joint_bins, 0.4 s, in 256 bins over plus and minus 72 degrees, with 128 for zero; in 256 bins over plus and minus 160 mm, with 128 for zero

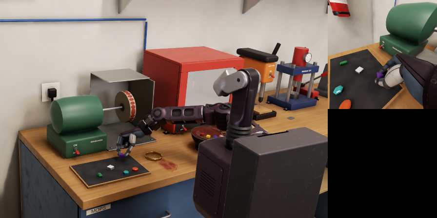R joints 94 18 -106 66 138 -39 -1, 575 85 42, -37 45 -81, 78 63 0, 7, tips 13 25 105, 13 52 106, 5 37 57, -8 35 51, -18 34 46. Torso joints 584. Base. Camera -725 710 733, 81 -49 -33, -49 -87 8

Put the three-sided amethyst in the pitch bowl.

136 136 123 138 130 130 133 0 128 128 128 128 128 128 128 128 128 128 128 128 128 128 128 128 128 128 128
